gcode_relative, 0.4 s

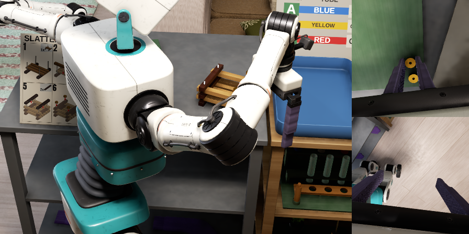R 294 -328 1186, 0 0 -100, 0 -100 0, 128. L 116 572 847, 0 -1 -100, -22 -97 1, 25. Base. Camera -392 -1202 2033, 36 71 -60, 89 -45 0

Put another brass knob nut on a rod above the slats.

T2 G91 G1 X23.6 Y14.7 Z59.1 A0.2 B0.1 C3.9 S0.3
